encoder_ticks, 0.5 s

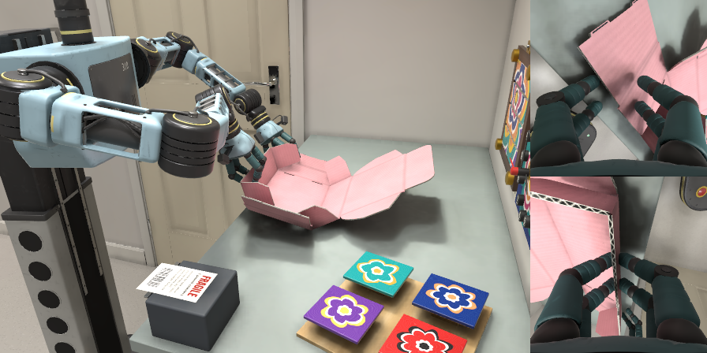R joints 76 5 -93 106 -126 86 112, 382 104 85, 34 14 -93, -93 20 -31, 0, tips 19 -8 130, 19 6 129, -19 6 129, -19 -7 130. L joints 53 93 -84 119 -113 24 -7, 452 349 37, 56 -25 -79, 55 -60 58, 43, tips 19 29 131, 19 -30 131, -19 -29 131, -19 30 131. Torso joints 697. Base. Camera 549 -852 517, -13 91 -40, 99 12 -5
2912,2104,995,3250,620,3029,3323,0,19,-8,130,19,6,129,-19,6,129,-19,-7,130,2654,3108,1087,3406,758,2326,1974,43,19,29,131,19,-30,131,-19,-29,131,-19,30,131,697,0,0,2048

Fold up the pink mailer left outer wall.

2912,2104,995,3251,619,3030,3324,0,19,2,125,19,-10,120,-19,-14,117,-19,11,120,2662,3039,1106,3341,763,2328,1980,43,19,30,131,19,-30,131,-19,-30,131,-19,30,131,697,0,0,2048
